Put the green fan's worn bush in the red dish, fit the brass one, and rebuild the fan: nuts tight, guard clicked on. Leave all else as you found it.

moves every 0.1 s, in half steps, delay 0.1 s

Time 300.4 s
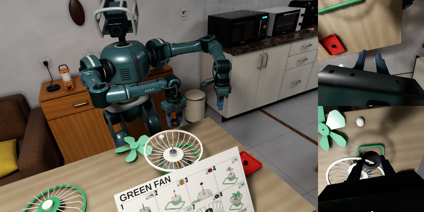C531 R504648452500600500584500554051e431594435 L563642473500600500506500600029e563582547

R486482405499470502500e482484494
R488488405497470500500
R488498405498468499500
R487514413500470500500
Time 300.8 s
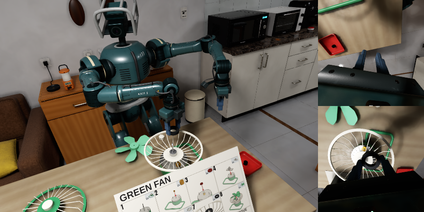C531 R502643431500600500570500572051e427591434 L563642473500600500506500600029e563582547

R492536445500482500500
R499552482
R500558500497498500500
R500554503
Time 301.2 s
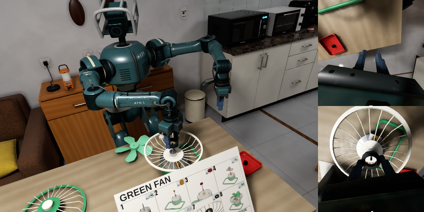C531 R500652419500600500559500581051e426597433 L563642473500600500506500600029e563582547

R500536500
hold
hold
R500498503
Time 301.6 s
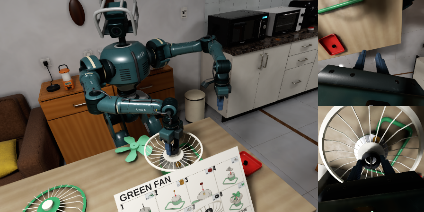C531 R500658419500600500559500581051e426599434 L563642473500600500506500600029e563582547

hold
hold
R500500500
R501502498
R501504498
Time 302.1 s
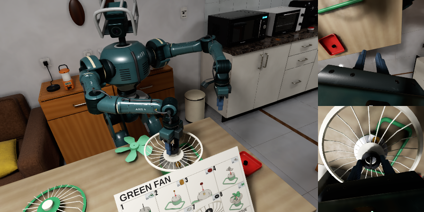C531 R500658419500600500559500581051e426599434 L563642473500600500506500600029e563582547

R500504500
R500508500
R500512500
R500514500
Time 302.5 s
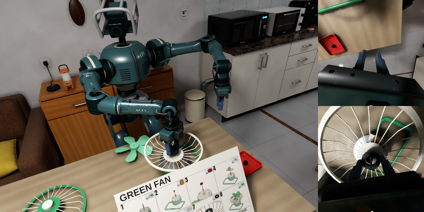C531 R500660419500600500559500581051e426600434 L563642473500600500506500600029e563582547

R500512500
R500508500
hold
hold
R499504502500546500500e498496499
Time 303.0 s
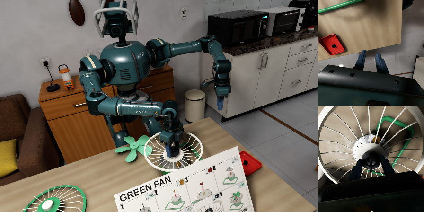C531 R500661419500600500559500581051e427601434 L563642473500600500506500600029e563582547

R499504502500590500500
R499504502500608500500
R499504502501610498500e501500498
R499504502501612498500
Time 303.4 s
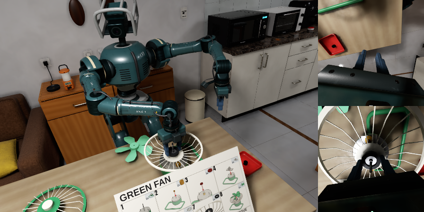C531 R500661419500600499591500540051e426601434 L563642473500600500506500600029e563582547

R499504502501612498500
R499504502503610500500
R502504501501610498500e500502500
R502504501501610498500
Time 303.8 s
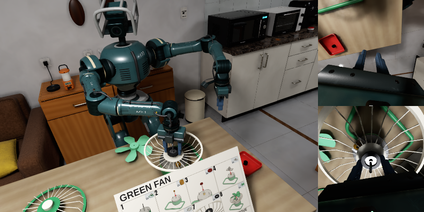C531 R500661419500600500587500451051e426601434 L563642473500600500506500600029e563582547

R502504501501610498500
R500504500501612498500e501498498
R500504500501610498500
R500504500500610500500
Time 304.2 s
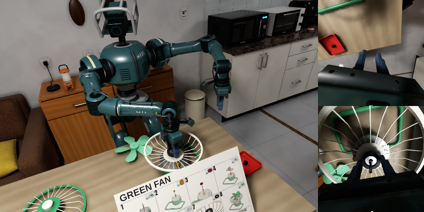C531 R500661419500600500533500406051e426601434 L563642473500600500506500600029e563582547

R500502500500610500500
R501502498500610500500e500500500
R501502498500610500500
R501502498500612500500
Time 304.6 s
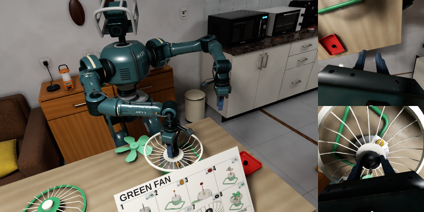C531 R500661419500600500453500411051e426601434 L563642473500600500506500600029e563582547

R501502498500612500500e497498500
R501502498500610500500
R501502498500610500500
R500502497500610500500
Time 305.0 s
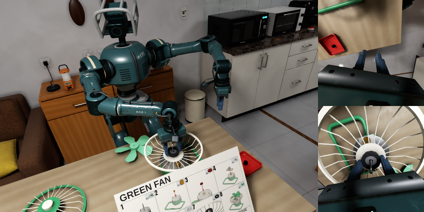C531 R500661419500600500403500474051e426601434 L563642473500600500506500600029e563583547

R500502497500610500500e497498500
R500502497500610500500
R498502499500610500500
R498502499500610500500
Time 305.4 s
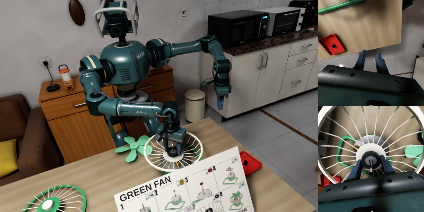C531 R500661419500600500415500553051e426602434 L563642473500600500506500600029e563582547

R498502499500602500500e498498499
R498502499500564500500
R498502499500524500500
hold
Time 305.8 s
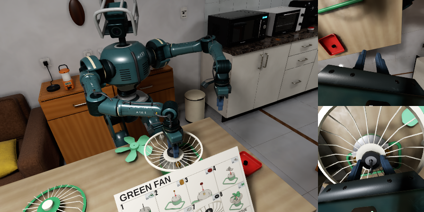C531 R500662419500600500469500595050e426602434 L563642473500600500506500600029e563582547

hold
R498502499500454500512
R498502499500410500500
R498502499500394500500
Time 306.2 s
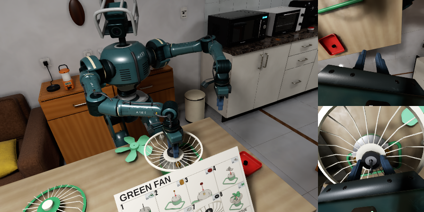C531 R500662419500600500458500591051e426602434 L563642473500600500506500600029e563582547

R500498500498392499500e501494498
R502498501498392499500
R502498501500392500500
R500502500500392500500
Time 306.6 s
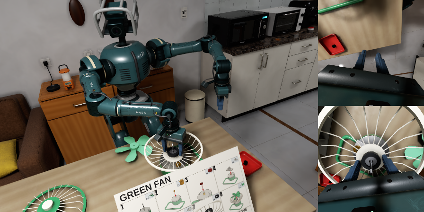C531 R500662419500600500406501533062e426602434 L563642473500600500506500600029e563582547

R500500500500392500500e503494500
R500500500500392500500
R500498500500392500500
R500500500500392500500
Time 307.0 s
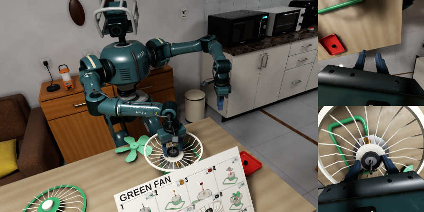C531 R500662419500600500411500455062e426601434 L563642473500600500506500600029e563582547

R500500500497392500500e503496500
R500500500497392500500
R500500500500392500500
R500500500502392501500
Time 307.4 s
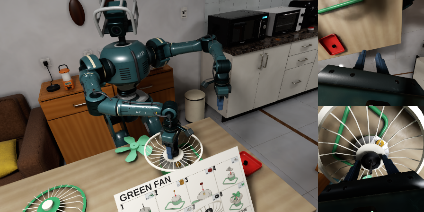C531 R500661419500600499472499404062e426601434 L563642473500600500506500600029e563582547

R500500500500392500500e498492499
R502500501500392500500
R500498500500392500500
R500498500500392500500
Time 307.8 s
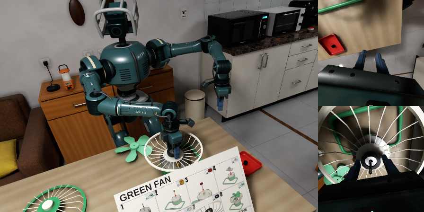C531 R500662419500600500550500413062e426601434 L563642473500600500506500600029e563583547

R497502500498392499500
R500500500498394499500e498494499
R500500500500394500500
R500500500500392500500
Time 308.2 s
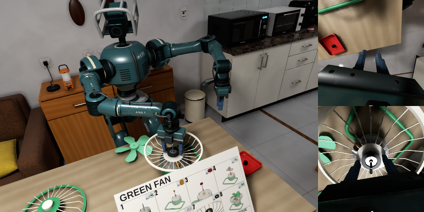C531 R500662419500600500597500475062e426601434 L563642473500600500506500600029e563582547

R500502500500392500500
R500500500498392499500e498492499
R502498501498400499460
R500498500499438502460
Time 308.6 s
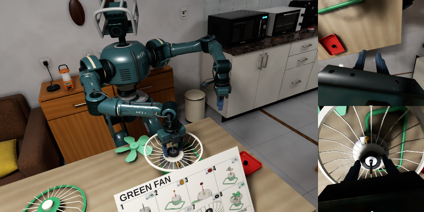C531 R500662419500600500585500553062e426601434 L563642473500600500506500600029e563582547

R500500500500488500460
R501500498500544500460
R501500498500586500490
R501500498501604498490
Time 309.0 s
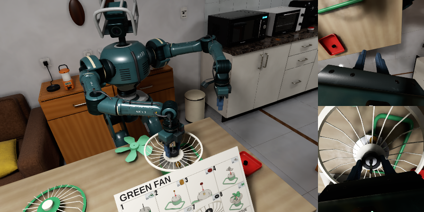C531 R500661419500600500577500564052e426600434 L563642473500600500506500600029e563582547

R500500500500608500490e503498500
R500500500500608500500
R500500500500608500500
R500500500500608500500e503500500
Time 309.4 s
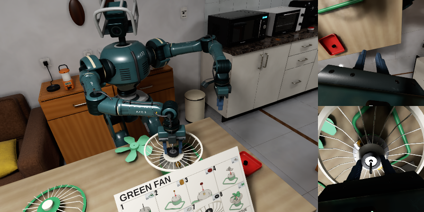C531 R500661419500600500600500490052e426601434 L563642473500600500506500600029e563582547

R500500500500608500500
R498500499500608500500
R498502499500608500500e500500500
R498502499500608500500
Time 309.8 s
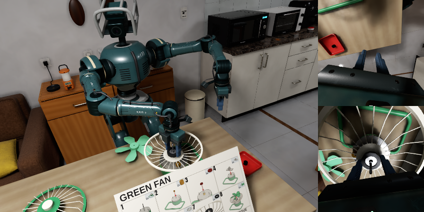C531 R500662419500600500562500421052e426601434 L563642473500600500506500600029e563582547

R500502500500608500500
R500502500500606500500e500502500
R500502500500606500500
R500502500500608500500e500500500
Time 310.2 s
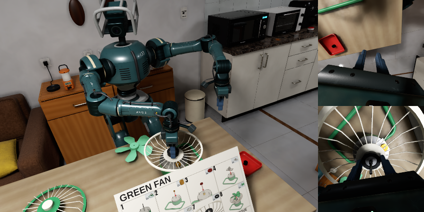C531 R500662419500600500486500401052e427602434 L563642473500600500506500600029e563582547

R500502500501608498500
R500502500501608498500
R500502500500608500500e500500500
R500502500500608500500
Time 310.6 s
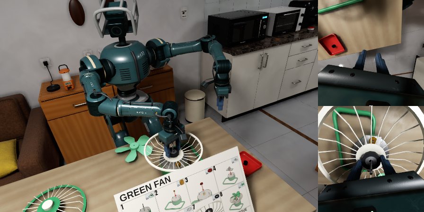C531 R500662419500600500419500441052e426602434 L563642473500600500506500600029e563582547

R500502500501606498500
R500502500501606498500e498500499
R500500500500608500500
R500500500500608500500
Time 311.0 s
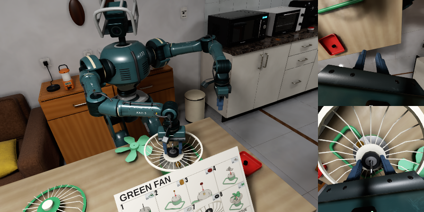C531 R500662419500600500401500517052e426602434 L563642473500600500506500600029e563582547

R500502500501608498500e498502499
R500502500500608500500
R500500500500600500500
R500500500500562500500
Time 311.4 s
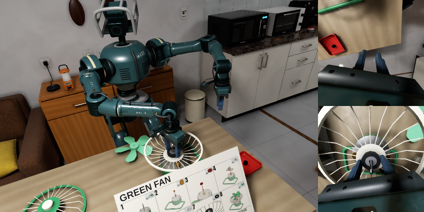C531 R500662419500600500444500583052e426602434 L563642473500600500506500600029e563582547

R500500500500522500500
hold
hold
R500500500500454500511
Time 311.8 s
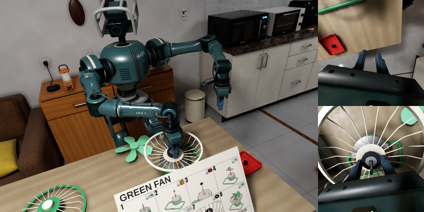C531 R500662419500600500469500595052e426603434 L563642473500600500506500600029e563582547

R500500500500408500500e496494499
R500500500500392500500
R500500500500390500500
R502500501500390500500e502496501
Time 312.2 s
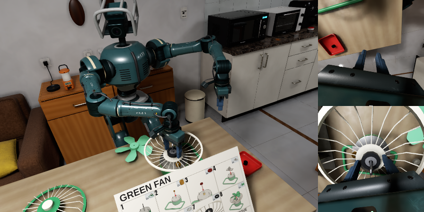C531 R500662419500600500419500558063e426603434 L563642473500600500506500600029e563583547

R500500500500390500500
R501500498500388500500
R500502500500388500500e500500500
R500500500500390500500
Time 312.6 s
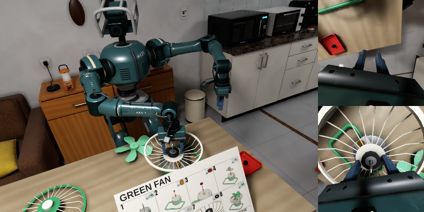C531 R500662419500600500401500489063e426602434 L563642473500600500506500600029e563582547

R500498500500390500500
R500500500500390500500e500498500
R500502500500390500500
R500500500500388500500
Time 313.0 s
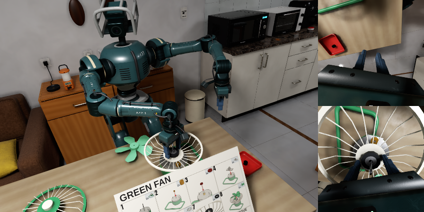C531 R500662419500600500441500420063e426602434 L563642473500600500506500600029e563582547

R500500500500388500500e500496500
R500500500500390500500
R500500500498390499500
R500500500498390499500
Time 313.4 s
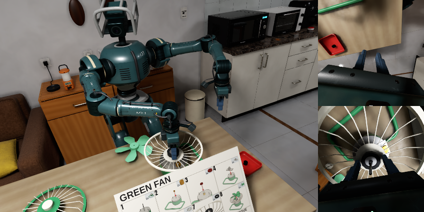C531 R500662419500600500529500404063e426602434 L563642473500600500506500600029e563582547

R500500500500390500500e500494500
R500500500499388502500
R500498500500388500500
R500500500500390500500
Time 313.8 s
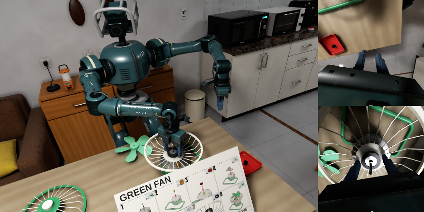C531 R500662419500600500585500448063e426601434 L563642473500600500506500600029e563582547

R500500500500390500500e497496500
R500500500498390499500
R500498500498390499500
R500500500500390500500
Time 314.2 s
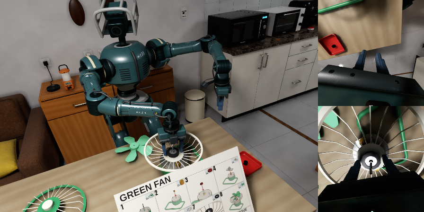C531 R500662419500600500596500528063e426601434 L563642473500600500506500600029e563582547

R500500500500396500460e503494500
R500500500500436500460
R500500500500488500460
R500502500500546500460
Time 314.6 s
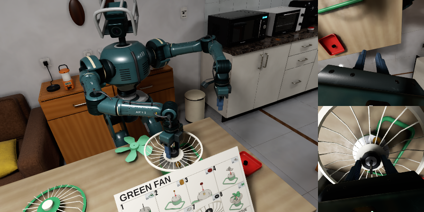C531 R500662419500600500557500582053e426601434 L563642473500600500506500600029e563582547

R500502500500588500490
R500502500500606500490
R500502500500610500490e500500500
R500502500500612500500
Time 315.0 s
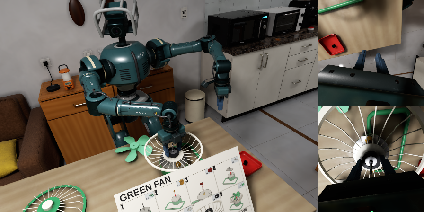C531 R500662419500600500591500542052e426601434 L563642473500600500506500600029e563582547

R500502500500612500500
R500502500500610500500e497498500
R500502500500610500500
R500502500501610498500
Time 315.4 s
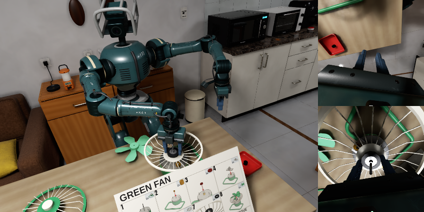C531 R500662419500600500592500461052e426601434 L563642473500600500506500600029e563582547

R500502500501610498500e498498499
R500502500500610500500
R500502500500610500500
R500502500501610498500
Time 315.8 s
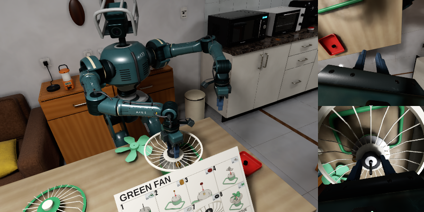C531 R500662419500600500534500406052e426601434 L563642473500600500506500600029e563583547

R500502500501612498500e503500500
R500502500500612500500
R500502500501610498500
R500502500501610498500
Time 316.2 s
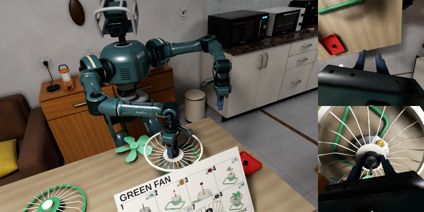C531 R500662419500600499454499411052e426601434 L563642473500600500506500600029e563582547

R500502500501610498500e501498498
R500502500501610498500
R500502500501610498500
R500502500501610498500
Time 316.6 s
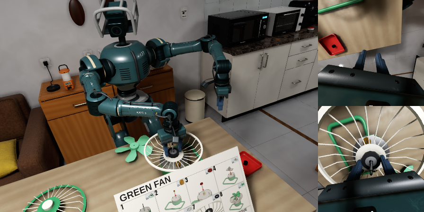C531 R500662419500600499404500473052e427602434 L563642473500600500506500600029e563582547

R500502500501610498500e498500499
R500502500501612498500
R500502500501612498500
R500502500501610498500
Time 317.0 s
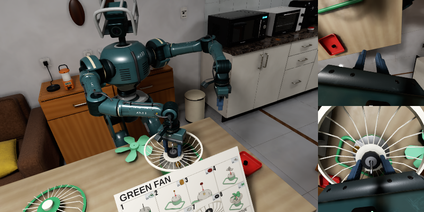C531 R500662419499600500415499553052e427602434 L563642473500600500506500600029e563582547

R500502500500602497500e494500498
R500502500498564499500
R500502500498524499500
hold
